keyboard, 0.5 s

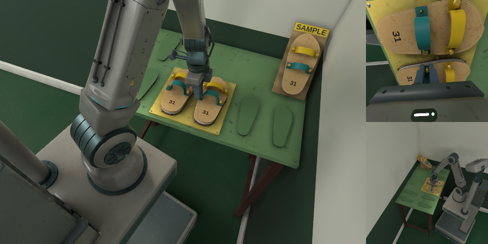R 78 650 585, 11 99 -4, 35 0 94, 11. Base. Camera 700, 3 82 58, 100 -3 0

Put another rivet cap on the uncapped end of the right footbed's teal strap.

> r3 z15
